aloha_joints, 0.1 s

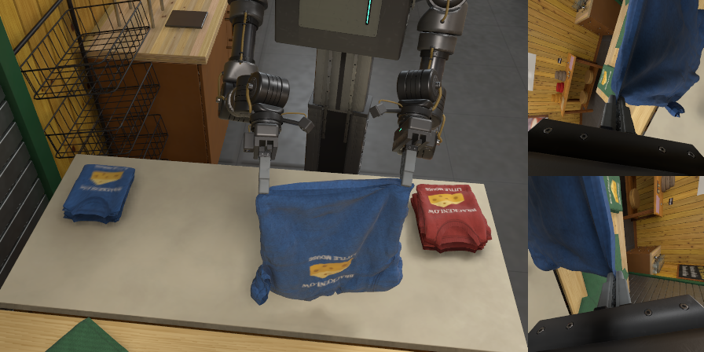R joints 45 -5 -23 93 -15 -82 -65, 718 -29 451, 80 20 -57, 53 21 82, 3. L joints 30 1 -1 125 -20 -100 -56, 616 243 453, 83 6 -56, -54 -21 -82, 3. Torso joints 935. Base. Camera 1436 195 1205, -69 -21 -69, -29 96 0
[0.523, 0.018, -0.024, 2.177, -0.353, -1.738, -0.983, 0.03, 0.790, -0.093, -0.408, 1.621, -0.267, -1.424, -1.130, 0.03, 0.935, 0.000, 0.000, 0.000]

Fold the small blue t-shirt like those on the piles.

[0.513, 0.005, -0.018, 2.191, -0.347, -1.748, -0.993, 0.01, 0.776, -0.087, -0.409, 1.639, -0.269, -1.426, -1.129, 0.00, 0.935, 0.000, 0.000, 0.000]
